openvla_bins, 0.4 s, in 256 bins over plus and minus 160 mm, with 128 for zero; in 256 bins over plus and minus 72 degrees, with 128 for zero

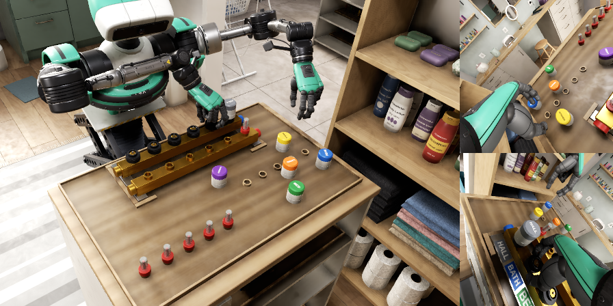R -60 -100 1269, -6 76 65, 94 26 -21, 40, tips 15 19 124, 24 74 125, 6 75 125, -10 40 65, -21 39 59. L 203 -131 1205, -7 75 66, -30 -64 70, 47, tips 15 -16 124, 24 -78 125, 6 -78 125, -10 -40 66, -21 -39 59. Base. Camera 1707, 6 -75 -66

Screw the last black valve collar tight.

128 128 128 128 127 126 51 129 133 126 128 128 128 128 128 127 129 128 126 128 128 127 128 128 128 128 128 128 126 128 128 128 128 128 128 128 128 128 128 128 128 128 128 128 128 128 128
